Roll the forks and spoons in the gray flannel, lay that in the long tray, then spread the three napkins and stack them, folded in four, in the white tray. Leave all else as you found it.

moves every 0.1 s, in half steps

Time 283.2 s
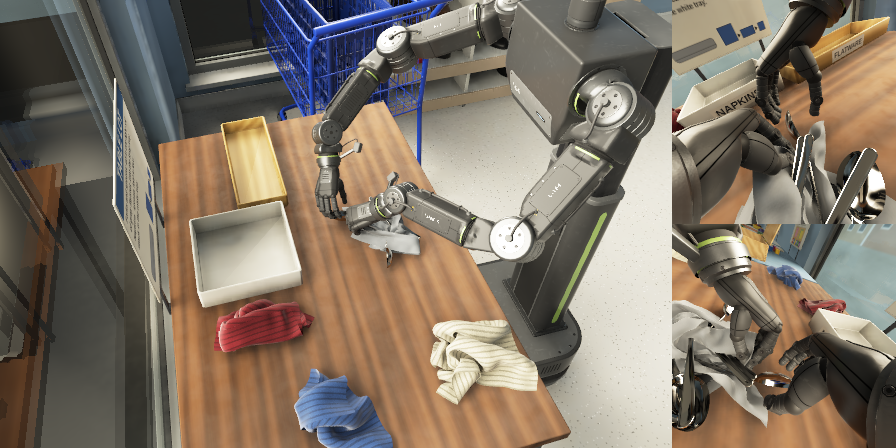C546 R496761512529595490468499405044t513511604i518567605m503568605r490568602l477569592e537687585 L507766505495593537600502508000t513466604i518460605m505459607r489462602l477461592e589714442

R509520497 Lt502484493
R509516499 Li499510496
Lt504483493i501511495
Lt504482492i502512495
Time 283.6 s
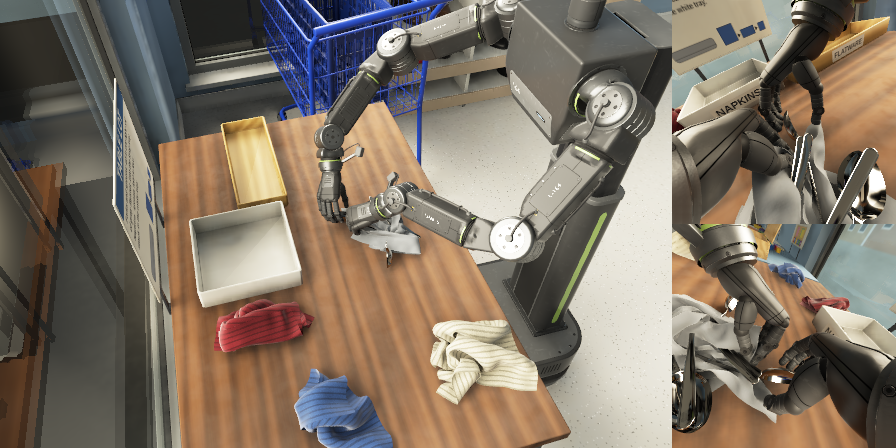C546 R497764512529595490468499405044t513511604i518567605m503568605r490568602l477569592e537688584 L507767505495593537600502508000t511466604i516460605m502460607r489462602l477461592e589714442

hold
Lt503481492m502507496
Lt503480491
Li499512494
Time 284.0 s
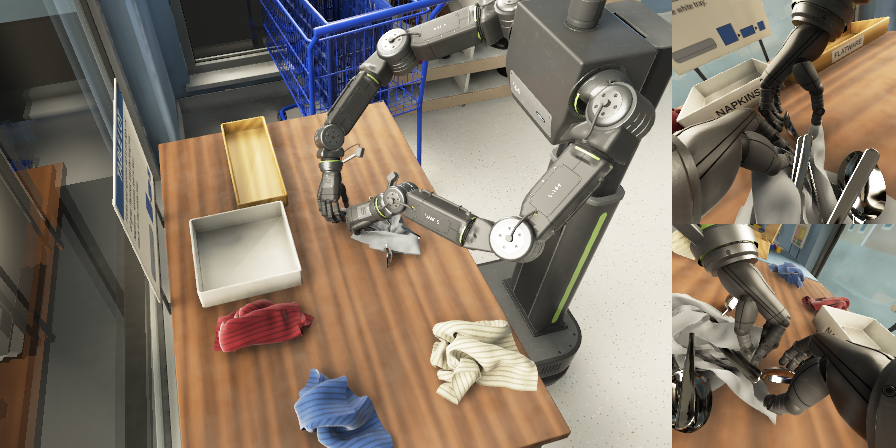C546 R497764512529595490468499405044t513511604i518567605m503568605r490568602l477569592e537688584 L507767505495593537600502508000t512466604i517460605m502461606r489462602l477461592e589714442

Lt504479490m502507495
Li499513494m502508495
Lt503479490i497512494
Rt500505500i500495500m500495500r500495500l500496500 Lt503479490
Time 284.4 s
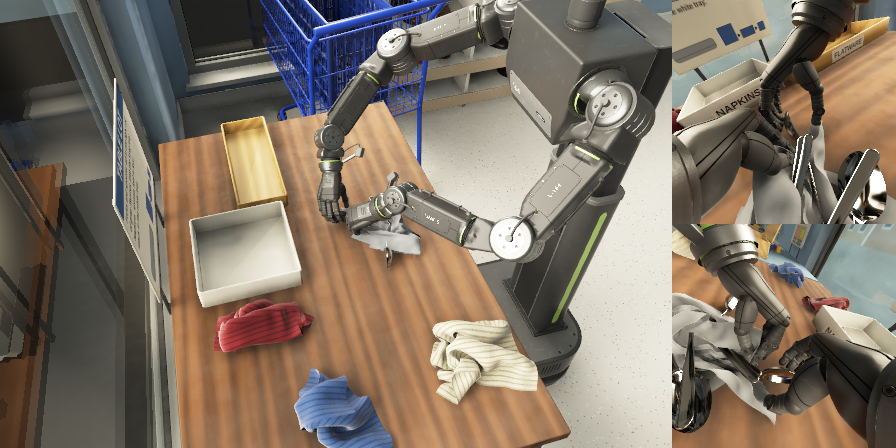C546 R497764512529595490468499405044t513511604i518567605m503568605r490568602l477569592e537688584 L507767505495593537600502508000t513465604i518460605m506461606r489462602l477461592e589714442

Lt502478489i498513493
Rt500505500i500495500m500495500r500495500l500496500 Lt502477489
Rt500504500i500495500m500495500r500495500l500496500 Lt502477488i497514493
Rt500504500i500495500m500495500r500495500l500496500 Lt502475487i498516492m498509494
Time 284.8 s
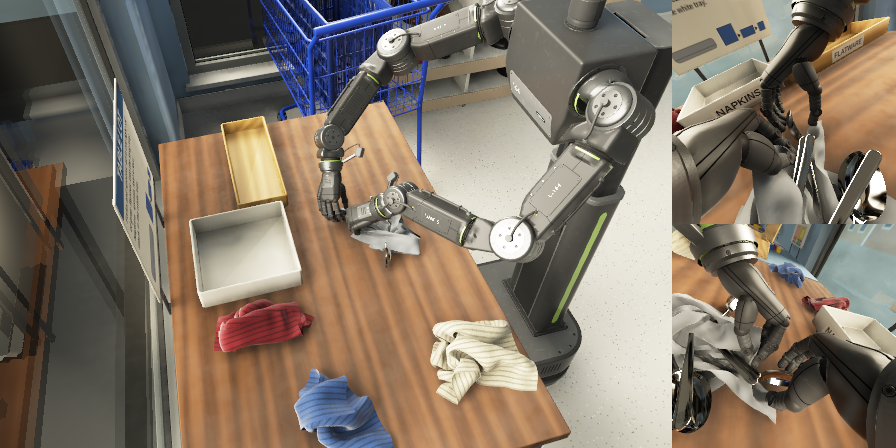C546 R497764512529595490468499405033t513516604i518561605m503562605r490562602l477565592e537688584 L507767505495593537600502508000t514465604i518459605m507460606r489462602l477461592e589714442

Rt500504500i500495500m500495500r500495500l500496500 Lm498510494
Rt500504500i500495500m500495500r500495500l499496500 Lt503474486
Rt500504500i500495500m500495500r500495500l499496500 Li498517491
Rt500504500i500495500m500495500r500495500l500495500 Lt504473485i498518491
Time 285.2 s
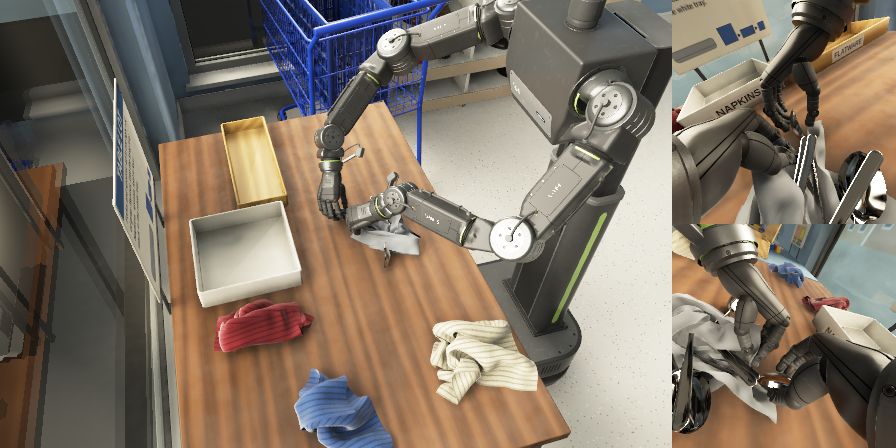C546 R497764512529595490468499405022t513521604i518555605m503556605r490556602l477559592e537688584 L507767505495593537600502508000t513465604i517459605m503461606r489462602l477461592e589714442

Rt500504500i500495500m500495500r500495500l500495500
Rt500504500i500495500m500495500r500495500l500494500 Lt504473485
Rt499504500i500495500m500494500r500495500l500495500 Lt504472484i497518490m502510494
Rt499504500i500495500m500494500r500494500l500494500
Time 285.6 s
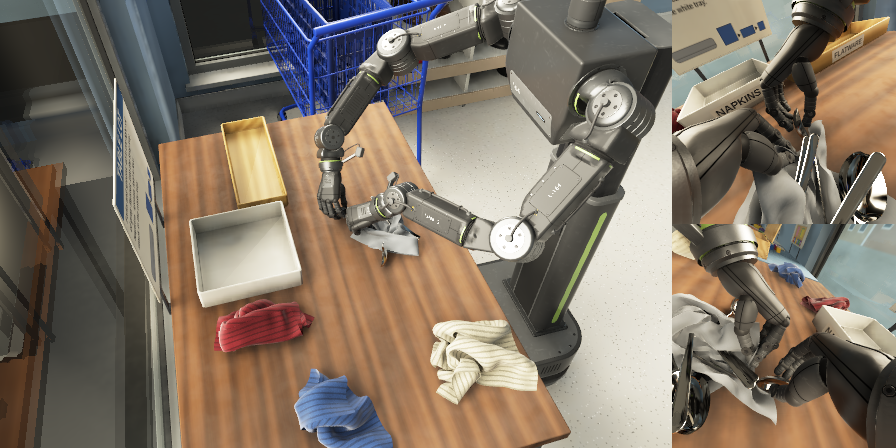C546 R497764512529595490468499405012t513526605i518549605m503551606r490550602l477553592e537688584 L507767505495593537600502508000t513464603i518459605m503461606r489462602l477461592e589714442

Rt500505500i500495500m500494500r500494500l500494500
Rt500505500i500494500m500500499r500494500l500494500
Rt500502500i500496500m500499499r500495500l500494500
Rt501511496i499495497m500495498r500497499l500494500 Lt504474485
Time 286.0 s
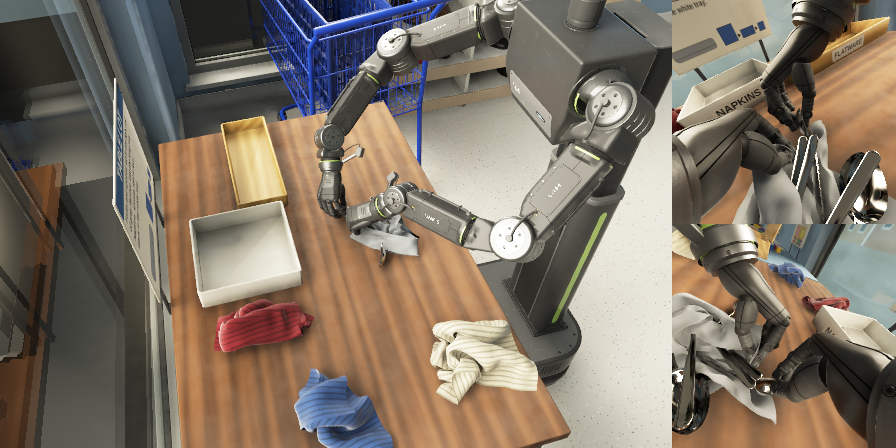C546 R497764512529595490468499405004t512529605i518544606m503548606r489545603l477546592e537688584 L507767505495593537600502508000t513463603i519459605m503461606r489462602l477461592e589714442

Rt503523490i499490494m500492497r501495497
Rt504531484i498486492m501490496r501493497
Rt504528485m501491495r501494497
Rt504527486m501490495
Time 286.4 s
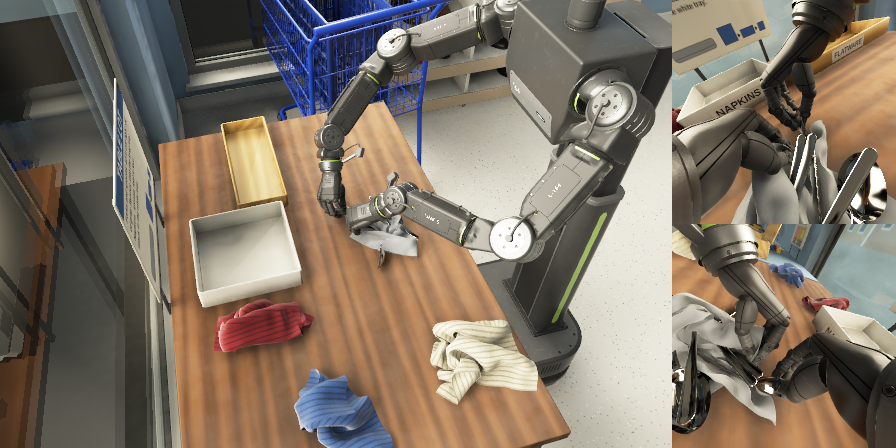C546 R497764512529595489468499405000t512533603i520542604m504546605r489544603l477541592e537688585 L507767505495593537600502508000t513463603i519459605m503461606r489462602l477461592e589714442

R503500499i497486493r501493497
Rt504526487
Rm500489494
hold
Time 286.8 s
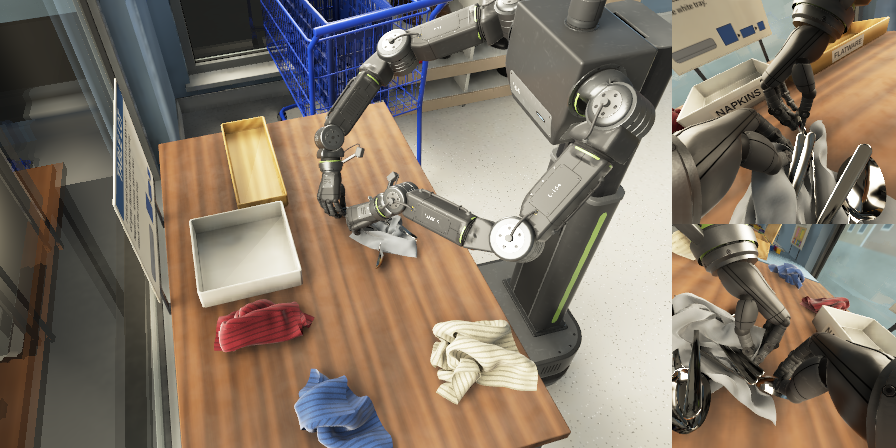C546 R497764512529595489468499405000t512533603i517543605m504546605r489544603l477541592e537688584 L507767505495593537600502508000t513463603i519459605m503461606r489462602l477461592e589714442

hold
hold
hold
hold
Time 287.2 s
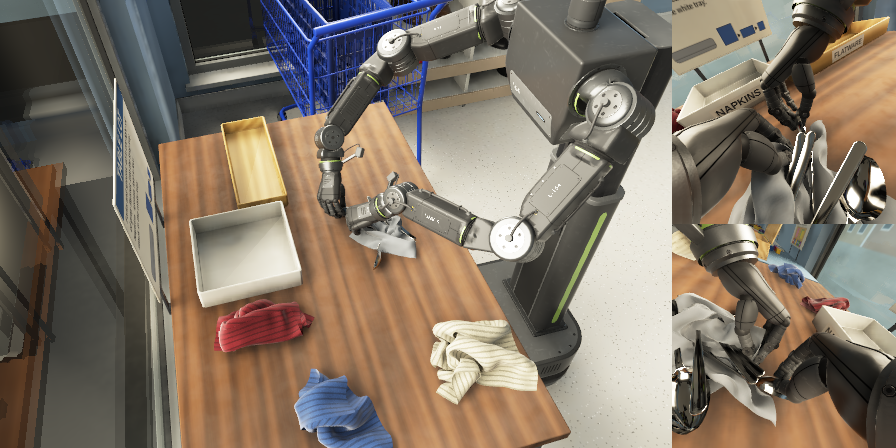C546 R497764512529595489468499405000t512533603i516543605m505546605r489543603l477541592e537688584 L507767505495593537600502508000t513463603i519459605m503461606r489462602l477461592e589714442

hold
hold
hold
R499498502
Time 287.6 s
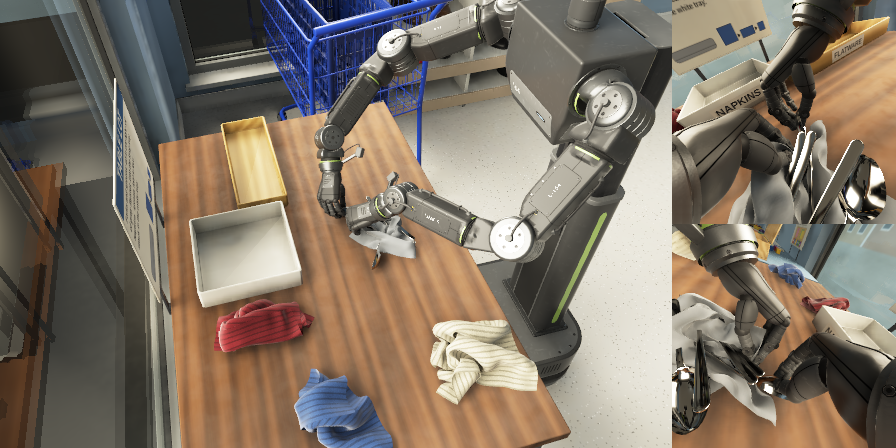C546 R497764512529595489468499405000t512533603i516543605m505546605r489543603l477541592e537688584 L507767505495593537600502508000t513463603i519459605m503461606r489462602l477461592e589714442

R494498504503502499500t505525487i500484492m499489494r502493496
R487498508503504499500
R482496511502508501500
R477496513502508501500
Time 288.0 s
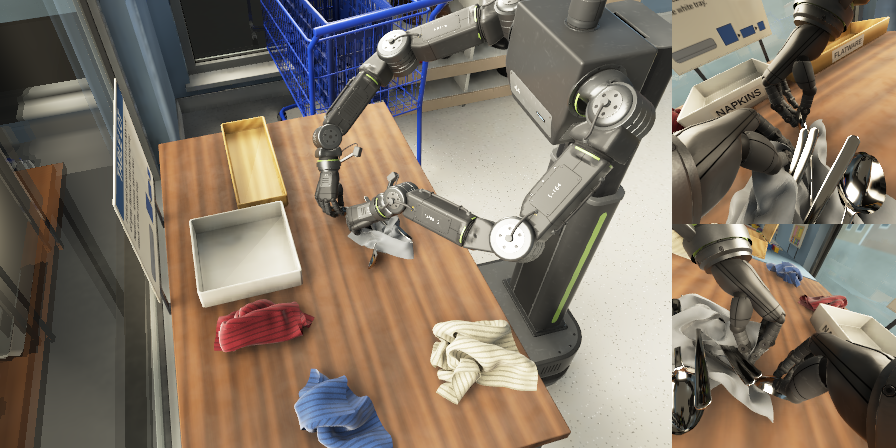C546 R495764513529595489467499406000t512533603i517543605m501545605r489543602l477541592e537689584 L507767505495593537600502508000t513463603i519459605m503461606r489462602l477461592e589714442

R474496517502510501500
R474496517502510501500
R472496516502510501500
R474496515502510501500
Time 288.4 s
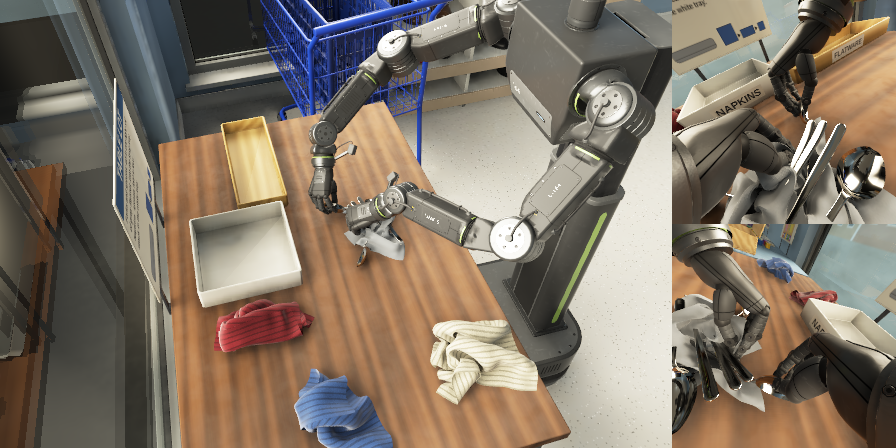C546 R491764515528595487462499408000t513533603i517543605m501545605r489543602l477541592e537689584 L507767505495593537600502508000t513463603i519459605m503461606r489462602l477461592e589714442

R474496515502510501500
R479496512t503525488i499485493r501495497
R484498510502506501500
hold
